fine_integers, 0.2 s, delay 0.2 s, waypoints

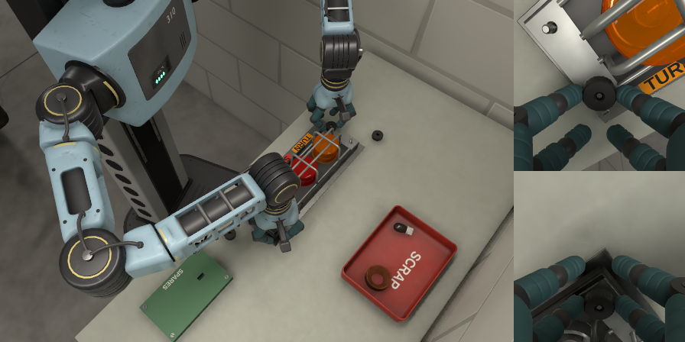R 445 -201 47, 0 0 -100, -81 -58 0, 20, tips 19 -18 131, 19 17 131, -19 20 131, -19 -20 131. L 452 108 49, 0 0 -100, -81 -58 0, 23, tips 18 19 131, 19 -19 131, -19 -14 131, -19 14 131. Base. Camera 596 -530 927, -24 44 -87, 91 40 -5
44454,-20075,4725,27926,-14315,-53,1956,1855,-1838,13072,1857,1738,13063,-1857,1956,13077,-1857,-1974,13129,45237,10814,4850,-27904,14394,58,2264,1829,1936,13125,1857,-1948,13128,-1857,-1430,13050,-1857,1412,13054,0,0,0

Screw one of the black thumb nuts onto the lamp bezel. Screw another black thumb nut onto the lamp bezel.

44118,-20244,4795,26669,-16514,34,0,1855,-899,12753,1857,290,12541,-1857,457,12542,-1857,-355,12528,45458,10978,4863,-26639,16619,87,497,1845,722,12692,1857,-22,12371,-1857,249,12333,-1857,-268,12337,37,-13,0
